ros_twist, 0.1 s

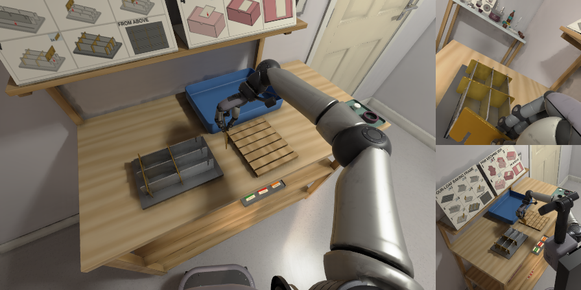R 527 -57 144, -30 13 -94, 3 99 13, 0, tips 13 34 104, 20 44 105, 5 44 105, -9 36 47. Base. Head -4 53. Camera 126 -7 586, 60 -4 -80, -7 -100 0

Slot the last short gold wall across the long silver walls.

twist: {linear: {x: -0.049, y: 0.114, z: 0.000}, angular: {x: 0.05, y: -0.02, z: 0.69}}
gripper: {position: 0.000}
thumb: {thumb_x: 0.000, thumb_y: 0.000, thumb_z: 0.000}
index: {index_x: 0.000, index_y: 0.000, index_z: 0.000}
middle: {middle_x: 0.000, middle_y: 0.000, middle_z: 0.000}
ring: {ring_x: 0.000, ring_y: 0.000, ring_z: 0.000}
cmd_vel: {linear: {x: 0.000, y: 0.000}, angular: {z: 0.00}}
head: {pan: 0.00, tilt: 0.00}
